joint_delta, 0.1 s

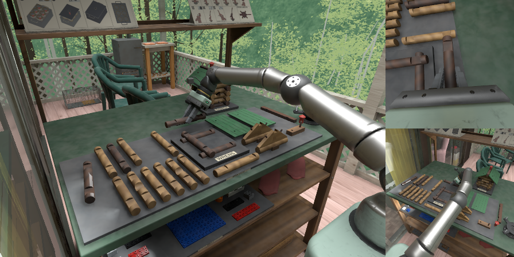R joints 15 71 50 38 -9 74 -81, 770 126 68, 4 62 -79, 100 -6 1, 26. Torso joints 474. Camera -55 643 504, 75 -50 -44, -55 -83 0

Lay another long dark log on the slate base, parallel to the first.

R573428519680497376580492 T499
